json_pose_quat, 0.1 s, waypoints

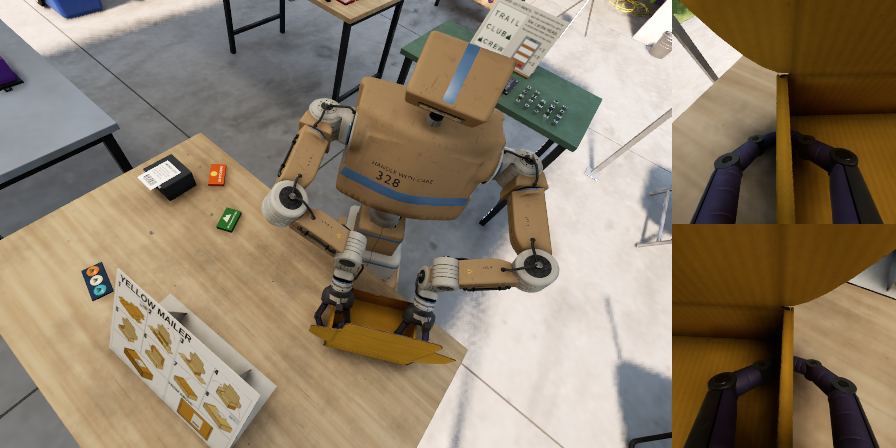R 493 -122 30, 64 1 -77, 1 -100 0, 3, tips 0 -8 141, 0 11 142. L 492 121 21, 70 -1 -71, 1 -100 2, 4, tips 0 10 144, 0 -11 144. Base. Camera 721 -193 952, -54 1 -84, -20 97 15
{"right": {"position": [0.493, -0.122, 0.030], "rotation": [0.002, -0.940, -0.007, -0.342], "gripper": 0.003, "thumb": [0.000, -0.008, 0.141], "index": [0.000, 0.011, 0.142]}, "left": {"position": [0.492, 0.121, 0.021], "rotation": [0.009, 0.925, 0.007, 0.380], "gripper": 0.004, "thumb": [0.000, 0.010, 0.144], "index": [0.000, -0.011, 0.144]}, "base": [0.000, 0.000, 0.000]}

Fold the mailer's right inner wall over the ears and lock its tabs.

{"right": {"position": [0.493, -0.121, 0.029], "gripper": 0.000, "thumb": [0.000, 0.009, 0.132], "index": [0.000, -0.020, 0.125]}, "left": {"position": [0.493, 0.123, 0.015], "rotation": [0.005, 0.921, 0.007, 0.391], "gripper": 0.000, "thumb": [0.000, 0.002, 0.140], "index": [0.000, 0.003, 0.139]}, "base": [0.000, 0.001, 0.001]}
